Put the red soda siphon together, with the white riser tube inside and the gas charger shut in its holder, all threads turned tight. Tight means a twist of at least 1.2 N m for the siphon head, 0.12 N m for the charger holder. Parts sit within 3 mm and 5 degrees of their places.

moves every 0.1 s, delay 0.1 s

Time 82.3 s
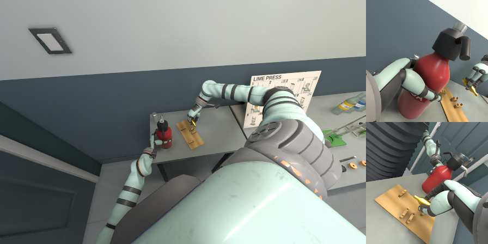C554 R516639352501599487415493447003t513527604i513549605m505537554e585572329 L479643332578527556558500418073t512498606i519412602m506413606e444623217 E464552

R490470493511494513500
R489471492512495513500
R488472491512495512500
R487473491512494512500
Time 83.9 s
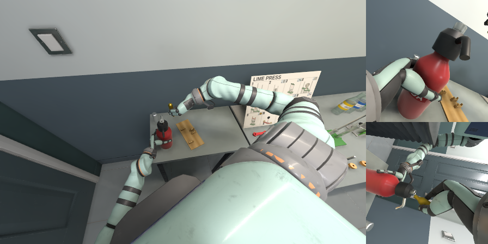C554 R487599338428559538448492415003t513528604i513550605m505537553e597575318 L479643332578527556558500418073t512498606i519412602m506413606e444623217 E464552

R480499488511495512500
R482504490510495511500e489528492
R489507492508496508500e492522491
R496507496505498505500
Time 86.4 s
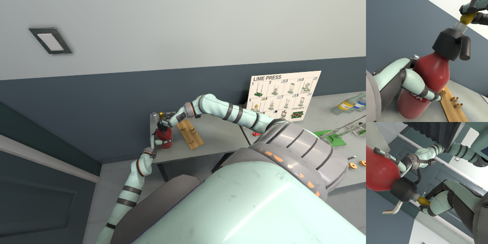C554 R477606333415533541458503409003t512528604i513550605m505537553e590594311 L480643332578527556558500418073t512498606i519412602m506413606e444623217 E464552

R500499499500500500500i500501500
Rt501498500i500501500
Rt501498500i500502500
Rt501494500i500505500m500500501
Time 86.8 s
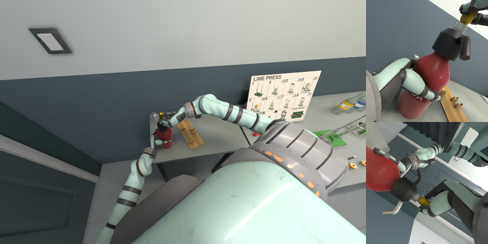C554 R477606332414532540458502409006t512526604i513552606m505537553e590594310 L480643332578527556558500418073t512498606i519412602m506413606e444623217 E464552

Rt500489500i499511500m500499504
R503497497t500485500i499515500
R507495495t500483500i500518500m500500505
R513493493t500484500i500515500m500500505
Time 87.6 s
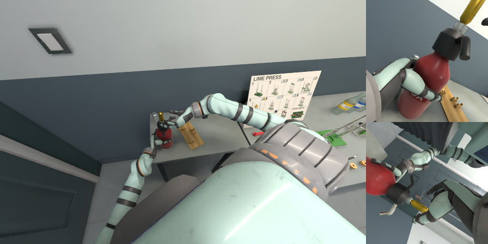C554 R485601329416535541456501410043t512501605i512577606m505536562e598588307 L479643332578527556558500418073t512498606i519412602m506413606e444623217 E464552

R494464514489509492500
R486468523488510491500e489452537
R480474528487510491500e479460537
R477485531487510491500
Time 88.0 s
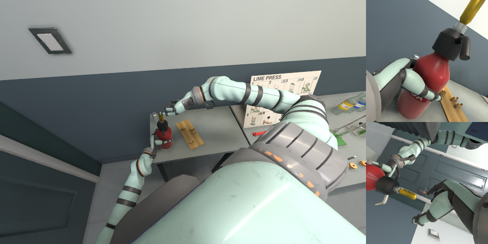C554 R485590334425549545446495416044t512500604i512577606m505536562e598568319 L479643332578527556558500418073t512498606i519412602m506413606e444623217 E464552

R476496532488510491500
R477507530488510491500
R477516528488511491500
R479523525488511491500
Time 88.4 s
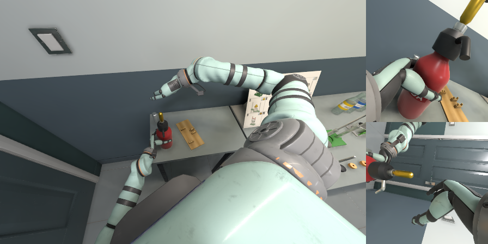C554 R475587349442570543431488428044t512500604i512577606m505536562e585563332 L479643332578527556558500418073t512498606i519412602m506413606e444623217 E464552

R480527522488510491500
R482531520488510491500
R484533518488510491500
R485535516487510491500i500501500
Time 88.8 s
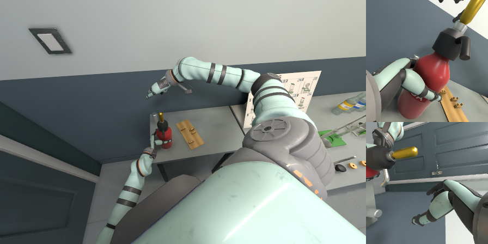C554 R467599360459584536419486443044t512500604i512577606m505536562e571567338 L480643332578527556558500418073t512498606i519412602m506413606e444623217 E464552

R485536515487511491500
R487537514488511490500
R488538512488510490500
R489539511488510491500
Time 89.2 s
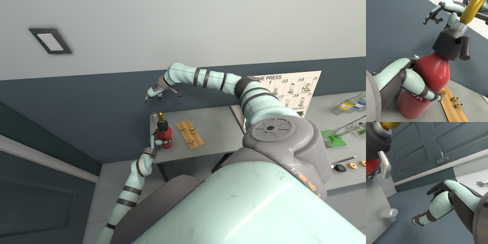C554 R461615367477594524409488459044t512500604i512578606m505536562e558572341 L480643332578527556558500418073t512498606i519412602m506413606e444623217 E464552

R490539510488510491500
R491538507489510491500
R493535505490509492500
R496527502492506494500
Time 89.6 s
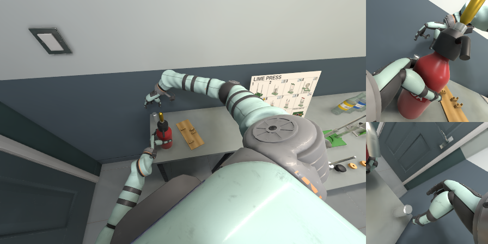C554 R458632372493599508403495475044t512500604i512578606m505536562e545577341 L480643331578527556558500418073t512498606i519412602m506413606e444623217 E464552

R497518500495504496500
R499508499498502498500
hold
R500499498
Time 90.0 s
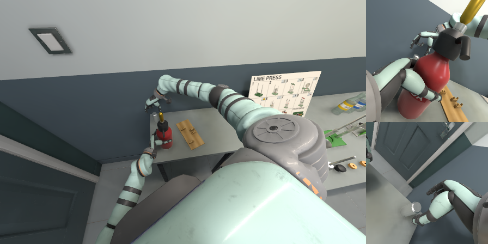C554 R457641373499600500402499482044t512500604i512578606m505536562e537580339 L480643331578527556558500418073t512498606i519412602m506413606e444623217 E464552

Lm498521499
hold
Rt500499500i501502500m500500503
Rt500496500i502505500m499502517
Rt500492499i504509499m498519535
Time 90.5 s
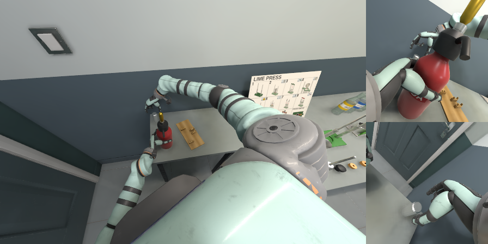C554 R457641373500600500402500482045t512500604i513578606m505536563e537580339 L480643332578527556558500418073t512498606i519412602m505413606e444623217 E464552

Rt501491499i504509499m498546539
Rt501493499m499546526
Rm500536508
Ri501501500m500518500
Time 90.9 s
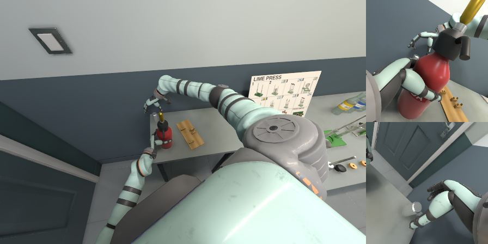C554 R457641373499600500402499482077t513491604i517588605m503572606e537580339 L480643332578527556558500418073t512498606i519412602m505413606e444623217 E464552

hold
R500499499t500502501i501497501m500496500
R500501499t500504501i500496501m500496500
R499504499i500494501m500496500
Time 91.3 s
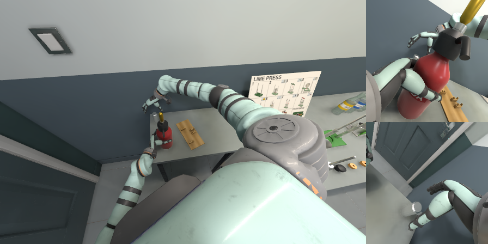C554 R457641373499600500402499482081t513490603i518588604m503589606e537580339 L480643332578527556558500418073t512498606i519412602m505413606e444623217 E464552

R499509499t500505501i500496500m500496500
R500513499i500496500m500496500
R500514499t500503501i500497500m500496500
R500513499t500503500i500496500m500496500
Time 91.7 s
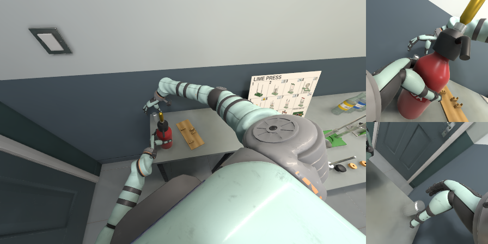C554 R457645373499600500402499482074t513495605i518581606m503582606e536583338 L480643332578527556558500418073t512498606i519412602m505413606e444623217 E464552

R501510499i500496500m500495500
R500506499500501499500i500496500
R500502499t499502499i500496500m500495500
Rt499503500i500496500m500495500
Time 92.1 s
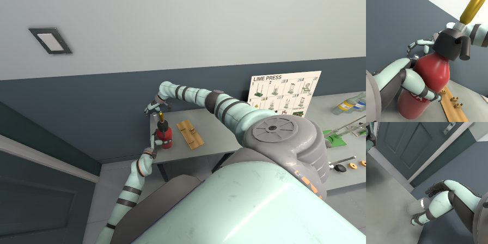C554 R457650373500600499402500482066t513498605i518577606m503577606e534585337 L480643332578527556558500418073t512498606i519412602m505413606e444623217 E464552

R500499499t500504500i500496500m500495500
Rt500505500i500496500m500495500
Ri500496500m500495500
Rt500504500i500496500m500495500
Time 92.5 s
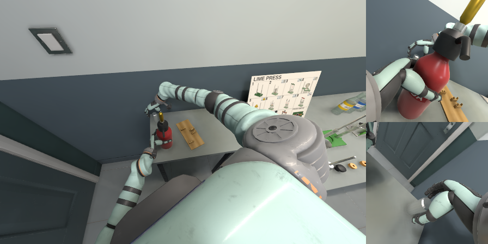C554 R457651373500600500402500483057t513502605i518572606m503571606e533585337 L480643332578527556558500418073t512498606i519412602m505413606e444623217 E464552

Rt500504500i500496500m500495500
Rt500504500i500496500m500495500
Rt500504500i500495500m500494500
Rt500504500i500495500m500494500
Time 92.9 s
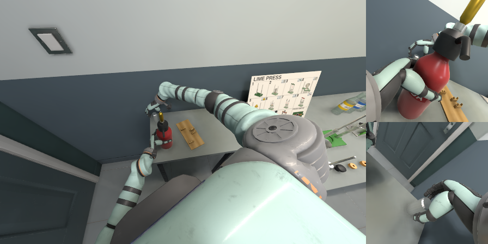C554 R457651373500600500402500483048t513506605i518568606m503566606e533585337 L480643332578527556558500418073t512498606i519412602m505413606e444623217 E464552

Rt500505500i500494500m500494500
Rt500505500i500494500m500494500
Rt500505500i500494500m500494500
Rt500505500i500494500m500494500
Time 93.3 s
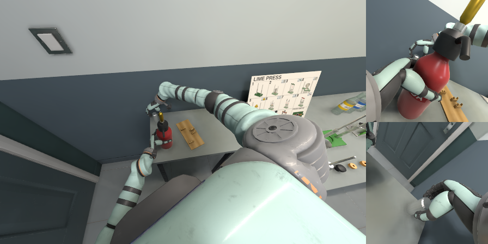C554 R457651373500600500402500483035t513512605i518560606m504558606e533585337 L480643332578527556558500418073t512498606i519412602m505413606e444623217 E464552

Rt500505500i500494500m500494500
Rt500505500i500494500m500494500
Rt500501500i500493500m500499500
Rt500507499i500496499m500497499
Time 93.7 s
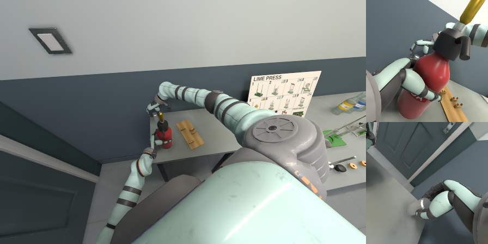C554 R457651373500600500402500483026t513515605i518554606m503553606e533585337 L480643332578527556558500418073t512498606i519412602m505413606e444623217 E464552

Rt501517496i500491496m500495497
Rt501521495i499490496m500494497
Rm500494497
Rt501520495i499488496m501492497
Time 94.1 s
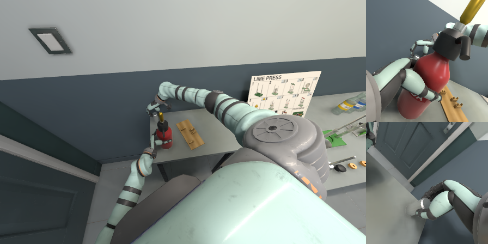C554 R457651373500600500402500483023t513517604i518552605m503552606e533585337 L480643332578527556558500418073t512498606i519412602m505413606e444623217 E464552

hold
hold
Lt498466497
R500498499
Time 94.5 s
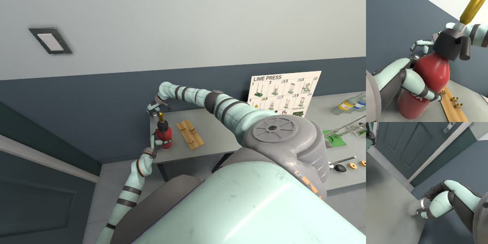C554 R457651373500600500402500483023t513517604i518553606m504552606e533585337 L480643332578527556558500418073t512498606i519412602m505413606e444623217 E464552

R500495499 L500502498
R500491499 L500503498
R500482499 L500505499
R500473498e509485509 L500506499
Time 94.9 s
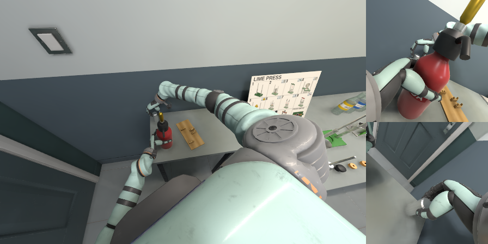C554 R457649373500600500401500483023t513517604i518553606m504552606e534584337 L480643331578527556558500418072t512498606i519412602m506413606e444623217 E464552

R501461497500501500500t502522494i499486495m500491496 L500506498e501500501
R502449496t502524493i499485494m500490496 L500507499e501500500
R504444491499501500500t502526492i499483493m500489495 Lt501463497i498519503m498517499e500500501
R505444487499502500500
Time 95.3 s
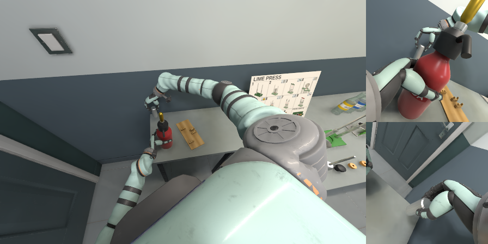C554 R457633372500600500401500484023t513517604i517553605m503552606e541576342 L480643332578527556558501418073t514498606i520412602m506413606e444623218 E464552

R507445484
R509447480499501500500m501490496
R511448476499501500500
R512449473499501500500
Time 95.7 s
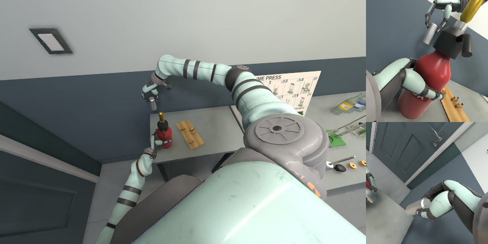C554 R460610365500600500401500486022t513517604i517552605m503552606e551563345 L480644332578527556558502418073t516498606i520412602m507413606e444623218 E464552

R514452470499502500500
R515454468
R516457466499501500500
R517460463499501500500
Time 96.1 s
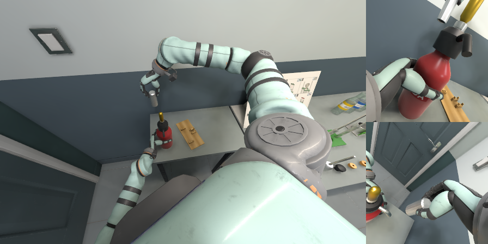C554 R467589353500600500401500489022t513517604i517552605m503552606e561550345 L479644332578527556558502418073t516498606i520412602m507413606e444623218 E464552

R518467461499501500500
R517476462
R513490472498501500500
R507502484
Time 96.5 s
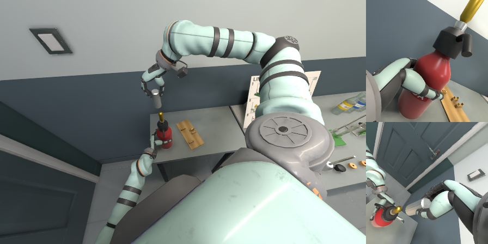C554 R474576336500600500400500490022t513517604i517552605m503552606e570540342 L479644332578527556558502418073t516498606i520412602m507413606e444623218 E464552

R502505493
hold
hold
hold
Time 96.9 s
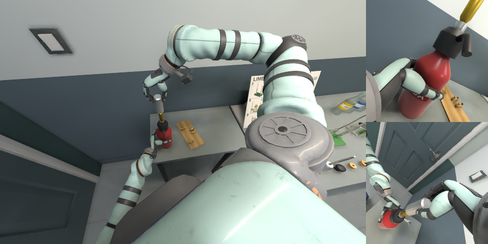C554 R476577332499600499400499491022t513517604i517552605m503552606e572540341 L479644332578527556558502418073t516497606i520412602m507413606e444623218 E464552

hold
hold
Rt501526492
hold
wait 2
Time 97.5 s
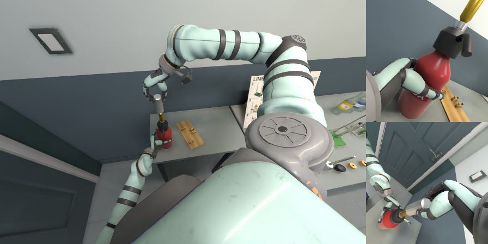C554 R476577332499600499400499491022t513517604i517552605m503552606e572540341 L479644332578527556558502418073t516497606i520412602m507413606e444623218 E464552

Re497515502
Re497525503
R500499501e494531503
Re493531502
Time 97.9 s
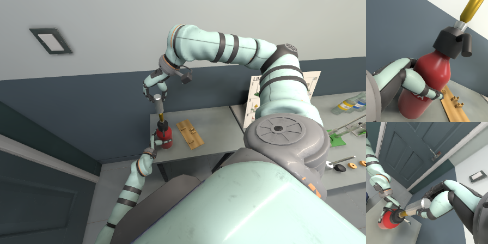C554 R476577332499600499400499491022t513517604i517552605m503552606e571546342 L479644332578527556558502418073t516497606i520412602m507413606e444623218 E464552

Re492529501
hold
hold
hold
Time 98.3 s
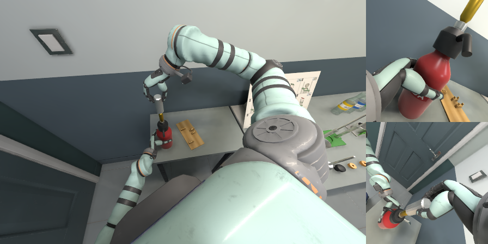C554 R476578332499600498400499491022t513517604i517552605m503552606e568557342 L479644332578527556558502418073t517497606i520412602m507413606e444623218 E464552

R499500500501500500500
R499502500
R499506499502500500500
R499510498
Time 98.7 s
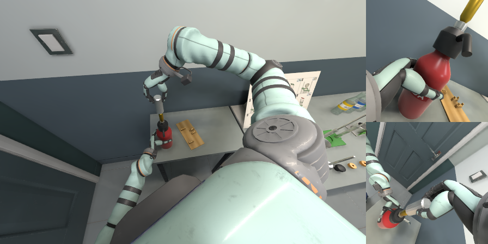C554 R476579332499600500400499491022t513517604i517552605m503552606e568557342 L479644332578527556558502418073t517497606i520412602m507413606e444623218 E464552

R499512499502500500500
R499514500
R500516501
R500516502
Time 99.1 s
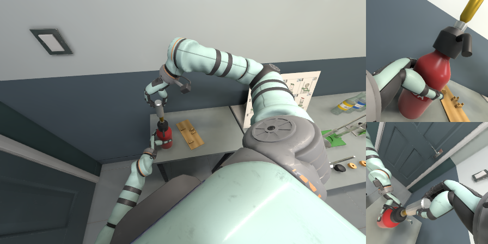C554 R476585332499600502400499491022t513517604i517552605m503552606e569560341 L479644332578527556558502418073t517497606i520412602m507413606e444623218 E464552

R499516501e501515497
R499515500
R500511500
R500507500
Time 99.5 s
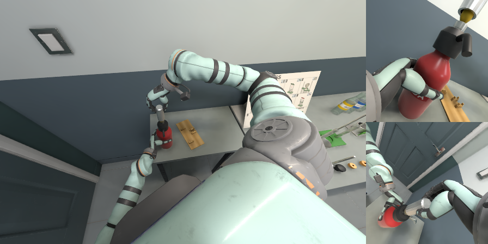C554 R476592332499600502400499491022t513517604i517552605m503552606e570566340 L479644332578527556558502418073t517497606i520412602m507413606e444623218 E464552

R499503500
R499501500
hold
Rt500526492i499484494m501489495
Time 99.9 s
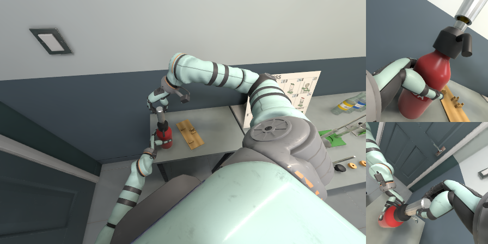C554 R476594332499600502400499491022t513517604i517552605m503552606e570567340 L479644332578527556558502418073t517497606i520412602m507413606e444623218 E464552

hold
hold
R500499500
R501500500
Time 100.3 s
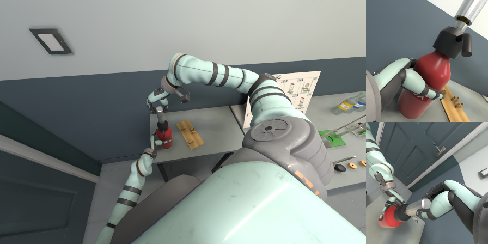C554 R476594332499600502400499491022t512517604i516552605m503552606e570567340 L479644332578527556558502418073t517497606i520412602m507413606e444623218 E464552

R501501500
R500501500
R499501500
R499502500
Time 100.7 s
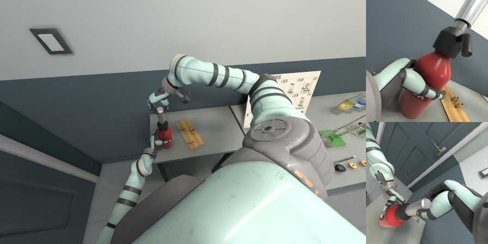C554 R477595332499600502400499491022t512517604i516552605m503552606e570568339 L479644332578527556558502418073t517497606i520412602m507413606e444623218 E464552

R499502500
R499501500
hold
R500499500
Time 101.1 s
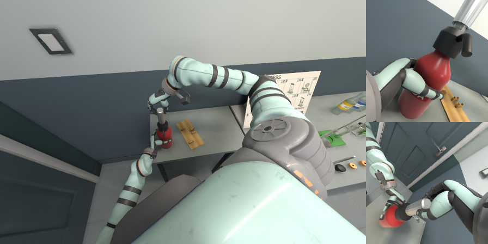C554 R476596332499600502400499491022t512517604i516552605m503552606e570569339 L479644332578527556558502418073t517497606i520412602m507413606e444623218 E464552

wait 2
R499502500
R499504500500502500500
R499502500500509500500
R500500501500519499500
